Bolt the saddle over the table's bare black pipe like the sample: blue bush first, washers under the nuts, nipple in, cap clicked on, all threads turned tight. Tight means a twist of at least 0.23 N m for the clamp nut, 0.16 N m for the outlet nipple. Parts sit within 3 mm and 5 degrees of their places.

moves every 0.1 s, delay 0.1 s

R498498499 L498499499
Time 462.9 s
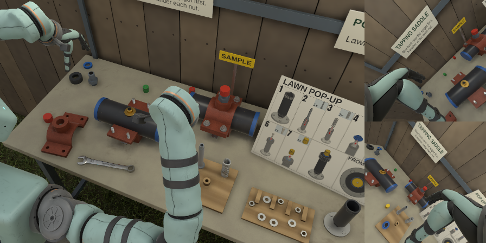C550 R502653378500600500534500594081t513490603i518589604m503590605e497666311 L424650441500600500466500406080t513510603i518411604m503410605e344626427

hold
R498500500500499500500
R498502502500498500500
R498504503500498501500
R498506504500497501500e503506503
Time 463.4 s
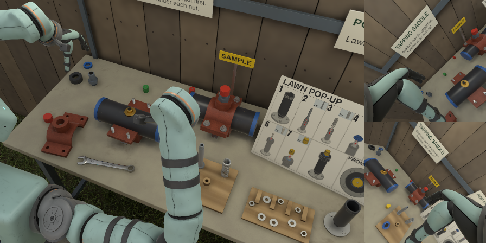C550 R502654379499600500532500595081t513490603i518589604m503590605e497666310 L424650441500600500466500406080t513510603i518411604m503410605e344626427

R498508506499495501500e505508506
R497511509499494502500e505508506
R497513511500493502500e504508505
R496514512500492502500e505510506
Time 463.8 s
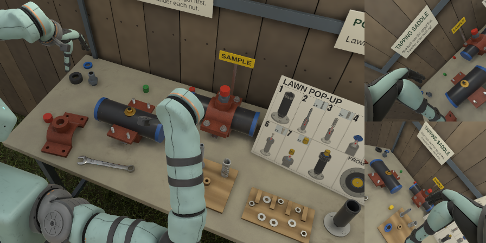C550 R501660383497600499523502597081t513490603i518589604m503590605e499670312 L424650441500600500466500406080t513510603i518411604m503410605e344626427

R494515514500490503500e506510509
R493516517500489503500e506510509
R492518519500489502500e506510511
R490518521500488502500e506510512
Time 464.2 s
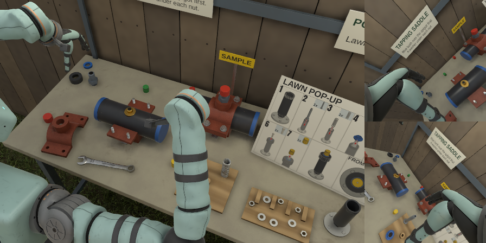C550 R499668390493600497507503600081t513490603i518589604m503590605e501674317 L424650441500600500466500406080t513510603i518411604m503410605e343626427

R488518522501487502500e506509513
R486517524501487502500e506508514
R484517524501487502500e506506518
R482516525501486501500e506506519
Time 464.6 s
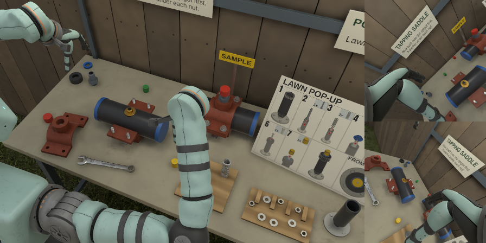C550 R493676401491600496487503599081t513490603i518589604m503590605e504677323 L424650441500600500466500406080t513510603i518411604m503410605e344626427

R481515525502486500500e506506520
R480514524502486500500e505503520
R479513523502486500500e504501520
R479511521502487500500e503499518
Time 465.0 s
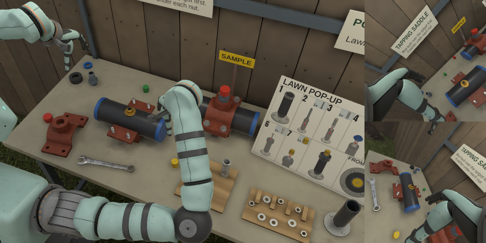C550 R485683412492600496466501594081t513490603i518589604m503590605e506678332 L424650441500600500466500406080t513510603i518411604m503410605e343626427

R480510520502488499500e502497518
R480508518502489499500e501494517
R481507516502489499500e501495515
R483506513502490498500e500494514
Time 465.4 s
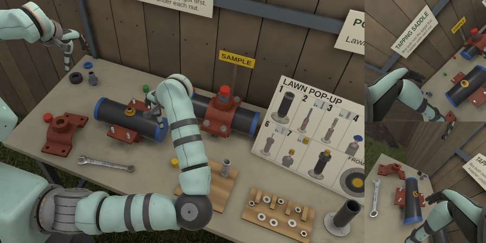C550 R477687420494600497450500587081t513490603i518589604m503590605e506675338 L424650441500600500466500406080t513510603i518411604m503410605e344626426

R484506511502491498500e500495513
R486505510502493498500e500496511
R488503508502494498500e499493509
R490503505501495498500e499494508
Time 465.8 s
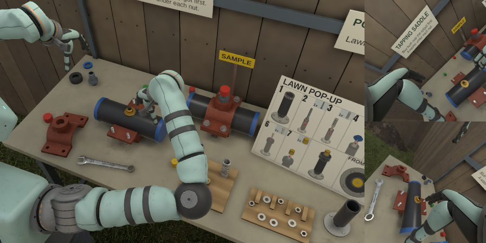C550 R471690425498600499440500580081t513490603i518589604m503590605e505672343 L424650441500600500466500406080t513510603i518411604m503410605e344626427

R492501504501496499500e499495507
R493501503501497499500e499496506
R495501502501498499500e500499504
R497499501e500500503
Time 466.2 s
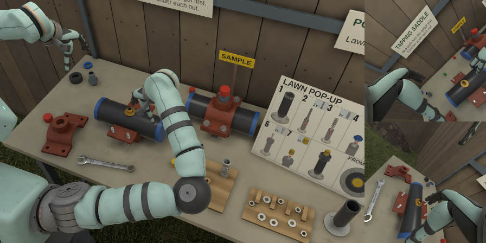C550 R469692427500600500436500577081t513490603i518589604m503590605e505670344 L424650441500600500466500406080t513510603i518411604m503410605e344626426

R498498500500499500500e500500503
hold
hold
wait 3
R497497499
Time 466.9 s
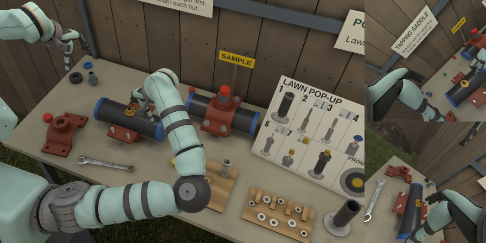C550 R468692427500600500435500576081t513490603i518589604m503590605e505670344 L424650441500600500466500406080t513510603i518411604m503410605e344626426

R497497498
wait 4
Li501500500
Lm501500500
Li502500500m502500500
hold
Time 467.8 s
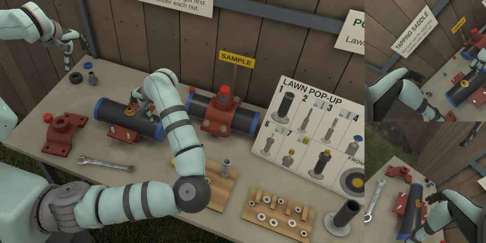C550 R468691427500600500435500576081t513490603i518589604m503590605e505670344 L424650441500600500466500406080t513510603i520411604m505411605e344626426

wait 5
Ri501500500
Rm501500500
Ri502500500m502500500
hold
hold
hold
hold
R484504503500499500500t500501500i500497501m500499500 L490507508500497500500t500499500i500503501m500501500
R469509507500498500500t500504501i500495501m500495500 L480516518500494500500t500494501i500509501m500507500
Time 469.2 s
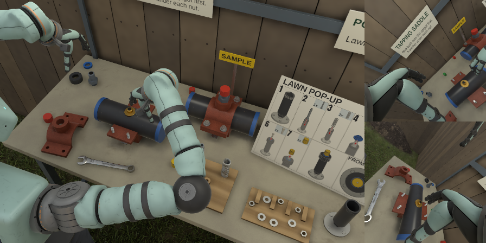C550 R467691427500600500435500576081t513490603i520589604m505590605e505670346 L424651441500600500467500406080t513510603i520411604m505411605e342626428

R459513510500497499500t500505501 L472522525500492499500t500489501i500514501m500512500
R454515511500496500500t500504501i500499500m500499500 L469525528500491500500t500492501m500512500
R452516511501496500500t500509502i500497501m500498501 L469526529500491500500t500494500i500503500m500505500
R452516511501496500500t500501500i500499500m500498500 L469527528500491500500t500495500i500501500m500504500
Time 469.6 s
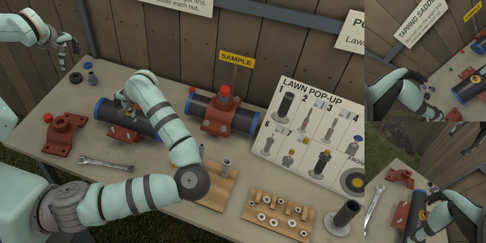C550 R449698431500600499432501573078t513495604i520584605m505586605e505675359 L412661453500600500479500402064t513501605i520425606m505423605e331630435

R452516511500496500500 L469527528500490500500t500499500i500499500m500501500
R452516511500496501500 L469527529500490501500t500490501i500506500m500506500
R454516510501496501500i500501500 L469527529500491501500t500498500i500501500m500501500
R458515509501496500500 L469527529500491500500t500491500i500503500m500504500
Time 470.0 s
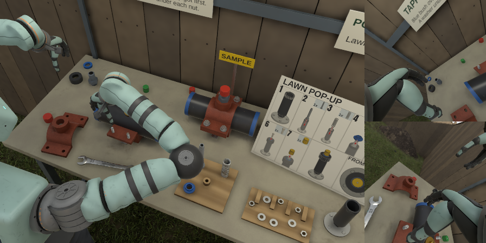C550 R429706436500600500427500569075t513496604i520583605m505583605e500679377 L399674466500600500493500400055t513494605i520427606m505426605e320635441

R463512508500497500500 L468527529500490500500t500503500i500498500m500499500
R468510507500498500500 L468527528500490500500t500503500
R474508505501498500500 L469527528501491500500m500498500
R479506503501498500500 L470527529501491500500
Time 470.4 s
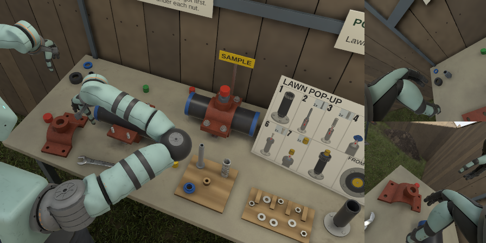C550 R413712440501600500424501565076t513495604i520584606m505583605e492682390 L385687479500600500508500400056t513495605i520426606m505426605e310642445

R488503501 L470527528500490500500
L470527528500490501500
L472525526500491501500
L474523524501492500500
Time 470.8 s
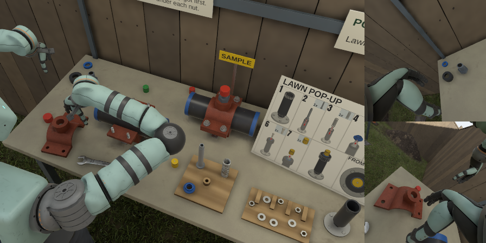C550 R409714440501600500424500564076t513495604i520584606m505583605e491683392 L371700491500600499522499402057t513496605i520426606m505426605e303650448

L477520521501493500500
L480517518500494500500
L484513515500495500500
L487510512501496500500
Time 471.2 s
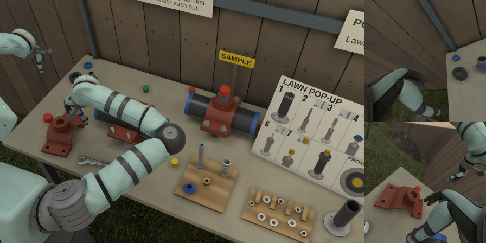C550 R409714440501600500423500564076t513495604i520584606m505583605e491683392 L361709501500600499532499405057t513496605i520426606m505426605e299655449

L493505506
L498501500500499500500
hold
hold
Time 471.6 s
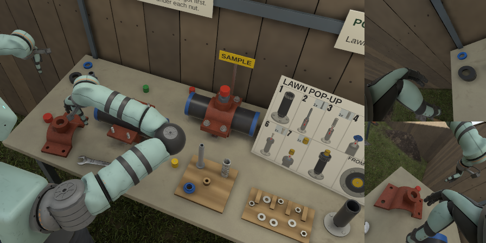C550 R409714440501600500423500564076t513495604i520584606m505583605e491683392 L359711503500600500535500406057t513496605i520426606m505426605e299656450

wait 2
R500499499 L500497498
R501499499
L500497498
hold
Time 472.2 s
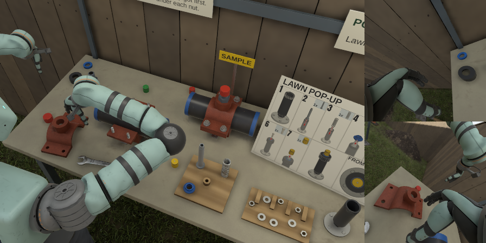C550 R409714440501600500423500564076t513495604i520584606m505583605e491683392 L359711503500600500535500406057t513496605i520426606m505426605e299656449

hold
hold
B503499497
B512495490
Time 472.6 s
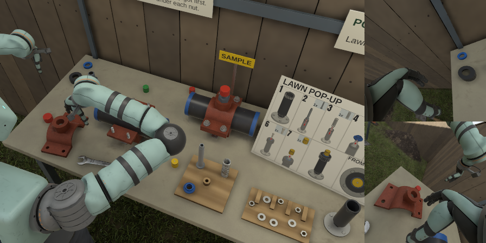C550 R409714440501600500424500565076t513495604i520584606m505583605e491683392 L359711503500600500534500406057t513496605i520426606m505426605e299656450

B521490482
B523489480
B515493487
hold
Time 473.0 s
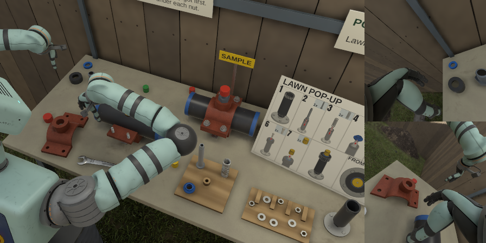C550 R423715446500600499427500568076t513495604i520584606m505583605e500683392 L376712511499600499530499405057t513496605i520426606m505426605e312656460

hold
hold
hold
R504502504499500501500
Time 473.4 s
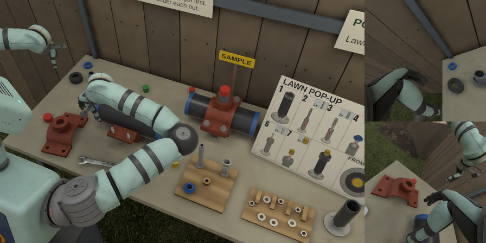C550 R420713444501600501427500568076t513495604i520584606m505583605e500683392 L373710509501600500530500405057t513496605i520426606m505426605e311656459

hold
hold
hold
hold
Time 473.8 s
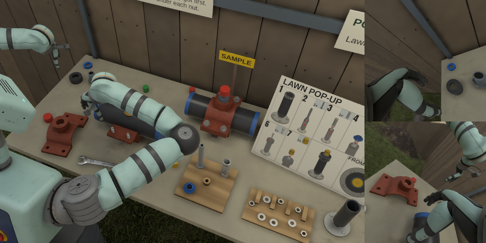C550 R421714445500600500427500568076t513495604i520584606m505583605e500683392 L374711510500600500530500405057t513496605i520426606m505426605e311656459

L504505509
L510514522
L514520530
L515521533
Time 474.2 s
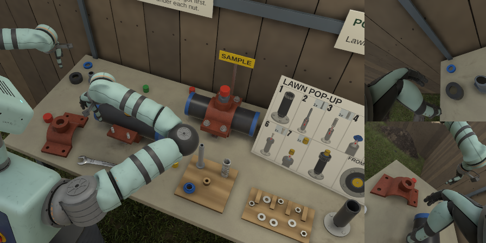C550 R421714445500600500427500568076t513495604i520584606m505583605e500683392 L378716518500600499530499405057t513496605i520426606m505426605e317660463

L515522534
L515522533
L515520531
L513518529
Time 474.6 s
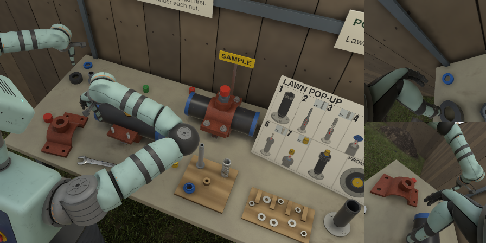C550 R421714445500600500427500568076t513495604i520584606m505583605e500683392 L384726533500600499530499405057t513496605i520426606m505426605e330670467

L511517525
L510514522
L508511518
L506509514
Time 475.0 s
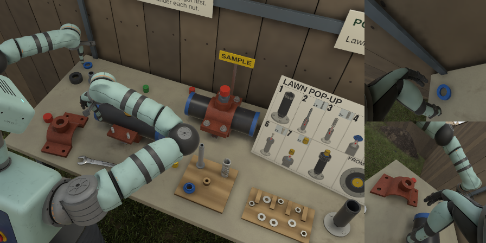C550 R421714445500600500427500568076t513495604i520584606m505583605e500683392 L388733543500600499530499405057t513496605i520426606m505426605e339677468

L504504507
L501500501
hold
hold
hold
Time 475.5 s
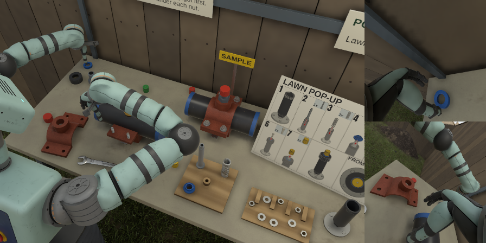C550 R421714445500600500427500568076t513495604i520584606m505583605e500683392 L390735546500600500530500405057t513496605i520426606m505426605e346682468

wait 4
L498498497
hold
hold
hold
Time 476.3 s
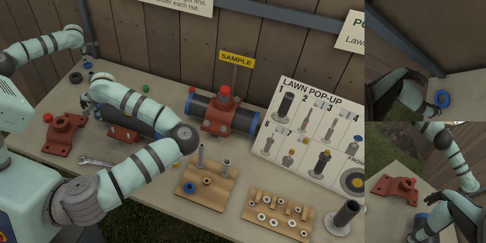C550 R421714445500600500427500568076t513495604i520584606m505583605e500683392 L389735546500600500530500405057t513496605i520426606m505426605e345681468

L500506498
L500513497
L500515497
L500514497501500500500
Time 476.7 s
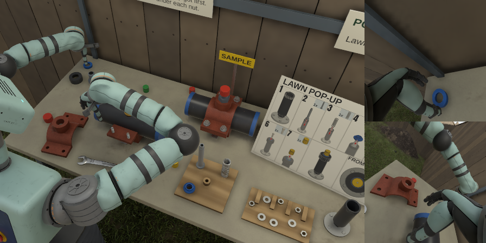C550 R421714445500600500427500568076t513495604i520584606m505583605e500683392 L390739545500600500530500405057t513496605i520426606m505426605e346684468

L500511497
L499509498
L499508498
L499506498
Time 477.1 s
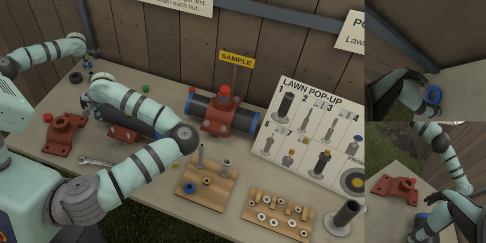C550 R421714445500600500427500568076t513495604i520584606m505583605e500683392 L390745545500600500530500405057t513496605i520426606m505426605e346687468

hold
hold
Lt500499500m500501500
Lt500494500i500502500m500504500
Lt500490500i500504500m500506500
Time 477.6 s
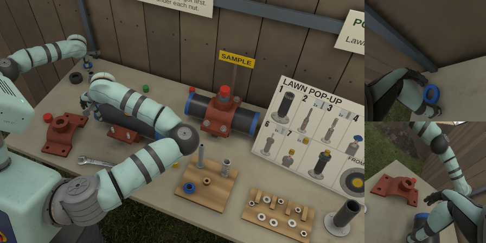C550 R421714445500600500427500568076t513495604i520584606m505583605e500683392 L390746545500600500530500405056t513495605i520426606m505426605e346687468

Lt500490500i500505500
Lt500494500i500502500m500501500
Lt500508499i500496500m500495500
Lt500510499
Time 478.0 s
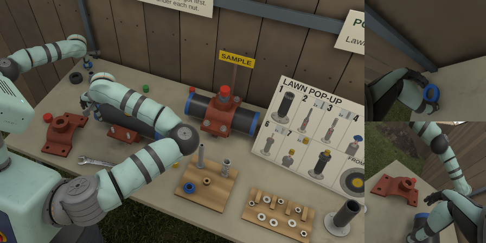C550 R421714445500600500427500568076t513495604i520584606m505583605e500683392 L390746545500600500530500405047t513489605i520429606m505429605e346687468

Lt500511499
Lt500496500i500503500m500505500
Lt500494500m500505500
Lm500505500
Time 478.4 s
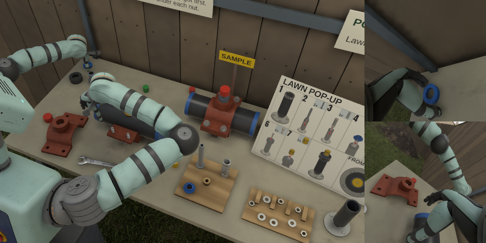C550 R421714445500600500427500568076t513495604i520584606m505583605e500683392 L390746545500600501530501405051t513493604i520428606m505430605e346687468

Lt500495500i500504500m500505500
Lt500495500m500505500
Lt500495500m500505500
Lt500496500i500504500m500505500
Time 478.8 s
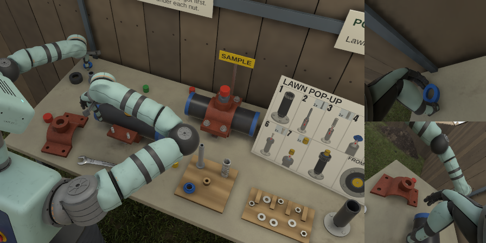C550 R421714445500600500427500568076t513495604i520584606m505583605e500683392 L390746545500600501530500405042t513488604i520431606m505436605e346687468

Lt500496500i500504500m500505500
Lt500496500i500505500m500505500
Lt500501500i500505500m500499500
Li500506500
Li500506500
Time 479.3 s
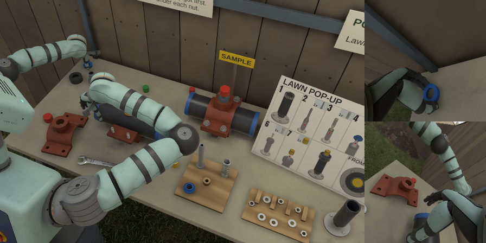C550 R421714445500600500427500568076t513495604i520584606m505583605e500683392 L390746545500600501530501405038t513488605i520436606m505438605e346687468

Lt500499500i500502500m500501500
Lt500494499i500502499m500503499
Lt501489499i499504499m500505499
Lt501487499i499506499m500505499
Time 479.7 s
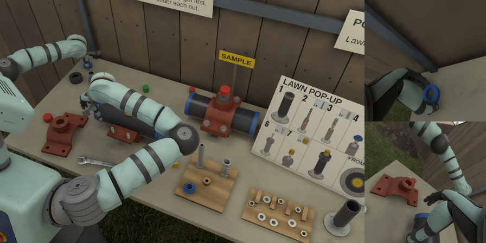C550 R421714445500600500427500568076t513495604i520584606m505583605e500683392 L390746545500600501530501405036t513487604i520437606m505439605e346687468

R495499499 Lt501489499
R483502500 L499496498t501489499i499508499m500506499
R470505501 L499493498
R462506502 L499488498
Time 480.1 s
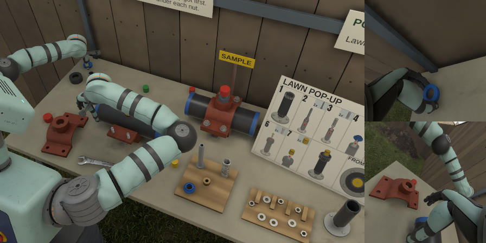C550 R414715445500600500427500568076t513495604i520584606m505583605e496683397 L390745545500600500530500405034t513486605i520438606m505440605e346687468

R460506501 L499482498
R462506501 L499474498e503487499
R465506501 L498465497
R469505500 L498457494
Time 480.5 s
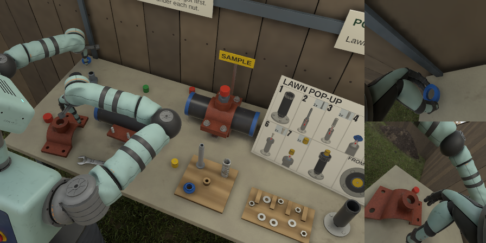C550 R398719446501600500427501568076t513495604i520584606m505583605e485683408 L390735545500600501530501405034t513487605i520439606m505440605e345680468

R474504500 L496455490500501500500
R478502500 L492459482500502500500
R483502499 L490466477500507500500
R492500499 L490477476499515500500
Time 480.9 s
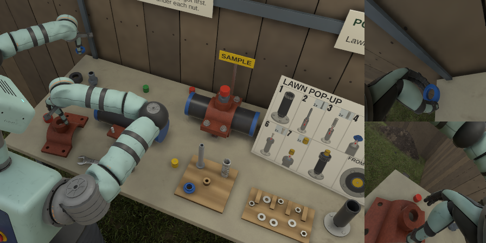C550 R388721446501600500427501568076t513495604i520584606m505583605e476683414 L387718539500600501525501403034t513487605i520439606m505440605e334669467

R498499499 L490486475499523501500
L489491472499529501500e455494494
L487495469499531500500
L486497468499532500500
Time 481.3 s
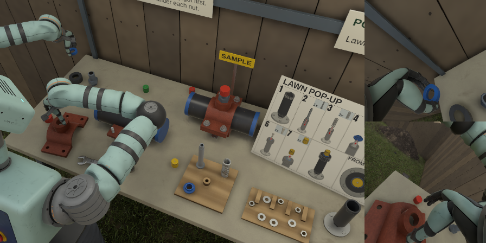C550 R387721446500600500427500568076t513495604i520584606m505583605e476683414 L382714527500600501485501401034t513487605i520439606m505440605e314666464

L486498468499532500500
L486499468499532500500
L487500468499532500500
L488499470499531500500
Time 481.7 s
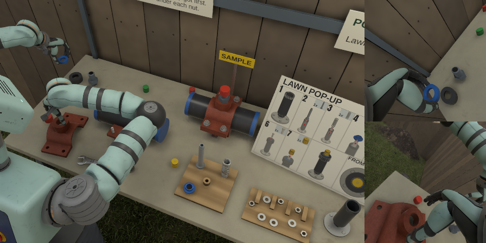C550 R387721446500600500427500568076t513495604i520584606m505583605e476683414 L376714513499600501441500419034t513487605i520439606m505440605e297668458

L489499473499528500500
L490499476499524500500
L493499482499517499500
L497499491500509499500
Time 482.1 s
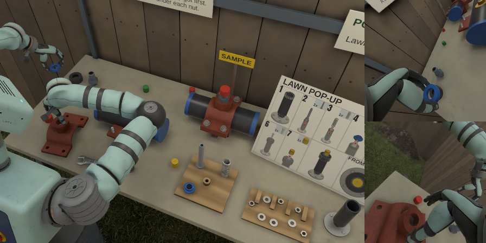C550 R387721446500600500427500568076t513495604i520584606m505583605e476683414 L372713504500600501417500445034t513487605i520439606m505440605e289670454

L500499497500503500500
hold
hold
hold
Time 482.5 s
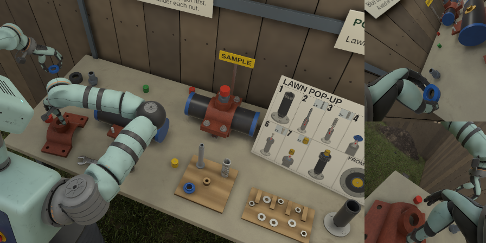C550 R387721446500600500427500568076t513495604i520584606m505583605e476683414 L372714503500600501415500447034t513487605i520439606m505440605e289670454

Lt500487498i500506499
hold
hold
hold
hold
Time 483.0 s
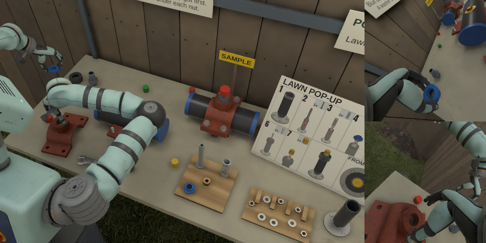C550 R387721446500600500427500568076t513495604i520584606m505583605e476683414 L372714503500600501415500447034t512486605i521439606m505440605e289670454

R501498498 L501499499
L502499499
R501498499 Lt502488498
hold
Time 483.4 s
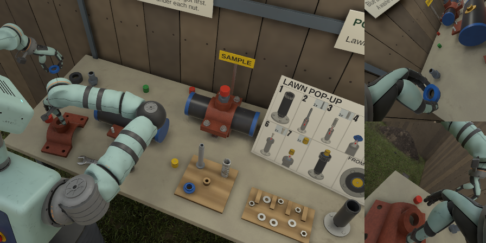C550 R387721446500600500427500568076t513495604i520584606m505583605e476683414 L372714503500600500415500447034t512486605i521439606m505440605e289670454

hold
R502507498
R502514499
R502516499
